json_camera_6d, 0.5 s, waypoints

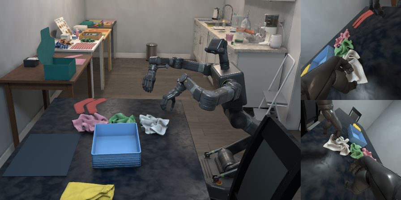R 3 -72 2156, -5 96 29, -32 26 -91, 30, tips 15 25 124, 21 69 125, 4 69 125, -12 70 122, -28 71 109. L 116 56 1972, -4 95 30, 99 -1 16, 30, tips 15 -25 125, 21 -70 125, 4 -70 125, -13 -70 122, -28 -72 110. Base. Camera 1632, 2 -93 -37
{"right": {"position": [0.003, -0.072, 2.156], "rotation": [0.944, 0.142, -0.297, -0.325, 0.259, -0.910], "gripper": 0.030, "thumb": [0.015, 0.025, 0.124], "index": [0.021, 0.069, 0.125], "middle": [0.004, 0.069, 0.125], "ring": [-0.012, 0.070, 0.122], "little": [-0.028, 0.071, 0.109]}, "left": {"position": [0.116, 0.056, 1.972], "rotation": [-0.158, -0.305, 0.939, 0.987, -0.008, 0.164], "gripper": 0.030, "thumb": [0.015, -0.025, 0.125], "index": [0.021, -0.070, 0.125], "middle": [0.004, -0.070, 0.125], "ring": [-0.013, -0.070, 0.122], "little": [-0.028, -0.072, 0.110]}, "base": [0.000, 0.000, 0.000]}

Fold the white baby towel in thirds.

{"right": {"position": [0.004, -0.073, 2.156], "rotation": [0.944, 0.142, -0.296, -0.324, 0.259, -0.910], "gripper": 0.029, "thumb": [0.015, 0.024, 0.124], "index": [0.021, 0.070, 0.125], "middle": [0.004, 0.069, 0.125], "ring": [-0.013, 0.070, 0.122], "little": [-0.028, 0.072, 0.109]}, "left": {"position": [0.111, 0.125, 2.001], "rotation": [-0.099, -0.233, 0.967, 0.992, 0.051, 0.114], "gripper": 0.030, "thumb": [0.015, -0.025, 0.125], "index": [0.021, -0.070, 0.125], "middle": [0.004, -0.070, 0.125], "ring": [-0.013, -0.069, 0.122], "little": [-0.028, -0.071, 0.110]}, "base": [0.000, 0.000, 0.000]}
